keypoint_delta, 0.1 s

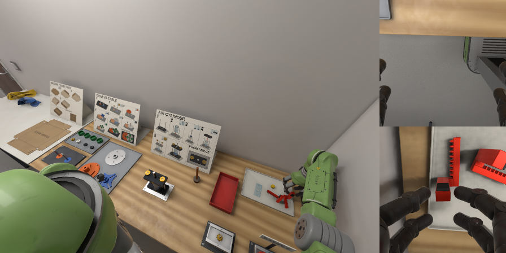R 524 727 336, 0 100 0, -95 0 31, 26, tips 19 -21 147, 18 21 146, -18 21 147, -18 -21 147. L -361 614 202, 0 100 0, 92 0 -40, 126, tips 18 74 147, 18 -74 147, -18 -74 147, -18 74 147. Base. Camera 784, 0 66 75, 100 0 0

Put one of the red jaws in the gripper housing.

R500500500489500504512500496t500505500i500491500m500495500r500505500 L500500500
